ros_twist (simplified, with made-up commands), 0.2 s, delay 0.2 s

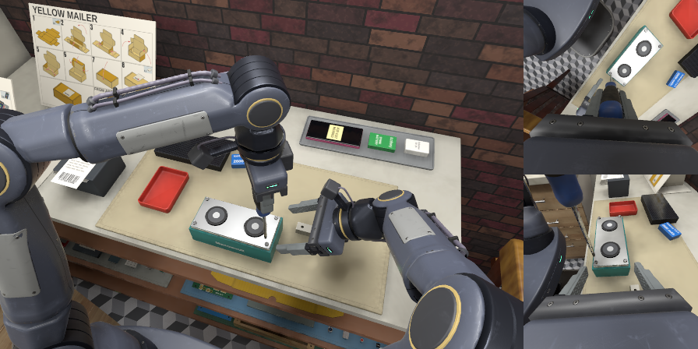R 414 -82 901, -5 81 -59, 100 7 1, 86. L 379 -44 1043, 0 0 -100, 80 60 0, 29. Base. Camera 69 -184 1542, 56 25 -79, 37 -93 -4

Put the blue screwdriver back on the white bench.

right_twist: {linear: {x: 0.048, y: -0.043, z: 0.197}, angular: {x: -0.08, y: -0.03, z: 0.64}}
right_gripper: {position: 0.052}
left_twist: {linear: {x: 0.003, y: 0.002, z: -0.005}, angular: {x: 0.02, y: 0.01, z: -2.07}}
left_gripper: {position: 0.000}
cmd_vel: {linear: {x: 0.000, y: 0.000}, angular: {z: 0.00}}
